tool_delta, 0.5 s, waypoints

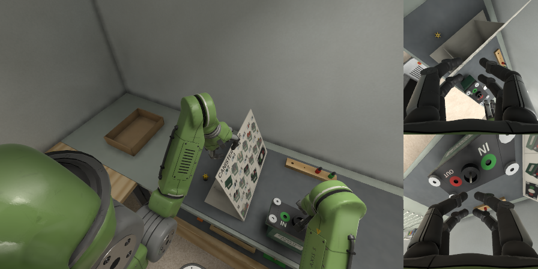R 364 600 202, 34 91 23, -53 -2 85, 11, tips 19 -12 147, 18 14 147, -18 11 146, -18 -12 146. L 80 496 391, 36 89 28, 81 -45 37, 30, tips 19 23 147, 18 -23 147, -18 -23 147, -18 23 147. Base. Camera 1635, 0 74 67, 100 0 0

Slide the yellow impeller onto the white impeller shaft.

R496501493500500500505t500497500i500502499m500504500r500497500 L560438561524498466500t500501500i500500500m500500500r500500500 B500500500
